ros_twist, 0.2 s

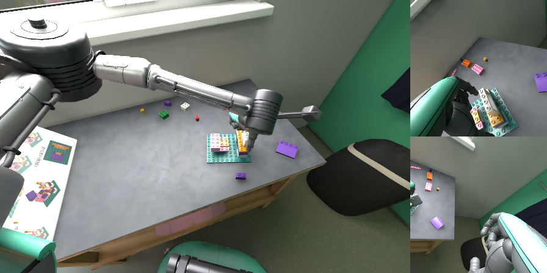R 380 -298 356, 1 0 -100, 100 0 1, 28, tips 16 17 107, 16 76 108, 7 43 74, -10 40 66, -22 40 59. L 497 -29 117, 0 -2 -100, -98 -19 0, 54, tips 15 0 124, 15 -94 127, 7 -44 74, -10 -40 66, -21 -39 59. Base. Head 12 40. Camera 175 18 508, 59 16 -79, 20 -98 -5

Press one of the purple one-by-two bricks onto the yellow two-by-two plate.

right_twist: {linear: {x: 0.000, y: 0.000, z: 0.000}, angular: {x: 0.00, y: 0.00, z: 0.00}}
right_gripper: {position: 0.028}
right_thumb: {thumb_x: 0.000, thumb_y: 0.000, thumb_z: 0.000}
right_index: {index_x: 0.000, index_y: 0.000, index_z: 0.000}
right_middle: {middle_x: 0.000, middle_y: 0.000, middle_z: 0.000}
right_ring: {ring_x: 0.000, ring_y: 0.000, ring_z: 0.000}
right_little: {little_x: 0.000, little_y: 0.000, little_z: 0.000}
left_twist: {linear: {x: -0.096, y: 0.000, z: 0.016}, angular: {x: 0.01, y: -0.01, z: -0.07}}
left_gripper: {position: 0.042}
left_thumb: {thumb_x: 0.000, thumb_y: -0.034, thumb_z: -0.046}
left_index: {index_x: 0.000, index_y: 0.019, index_z: -0.023}
left_middle: {middle_x: 0.000, middle_y: 0.000, middle_z: 0.000}
left_ring: {ring_x: 0.000, ring_y: 0.000, ring_z: 0.000}
left_little: {little_x: 0.000, little_y: 0.000, little_z: 0.000}
cmd_vel: {linear: {x: 0.000, y: 0.000}, angular: {z: 0.00}}
head: {pan: 0.00, tilt: 0.00}
